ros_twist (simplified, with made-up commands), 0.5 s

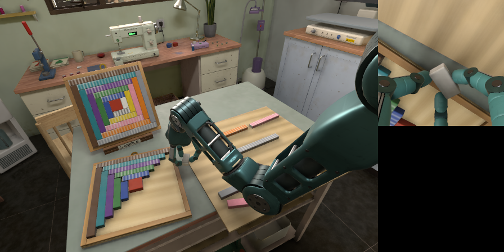R 488 49 67, 0 0 -100, -95 30 0, 29, tips 0 -22 151, 22 13 152, -18 11 151. Base. Camera 73 330 583, 64 -48 -60, -64 -76 -7

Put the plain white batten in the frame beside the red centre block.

twist: {linear: {x: 0.035, y: 0.207, z: -0.001}, angular: {x: -0.01, y: 0.00, z: 0.58}}
gripper: {position: 0.015}
thumb: {thumb_x: 0.000, thumb_y: 0.000, thumb_z: 0.000}
index: {index_x: 0.000, index_y: 0.000, index_z: 0.000}
middle: {middle_x: 0.000, middle_y: 0.000, middle_z: 0.000}
cmd_vel: {linear: {x: 0.000, y: 0.000}, angular: {z: 0.000}}
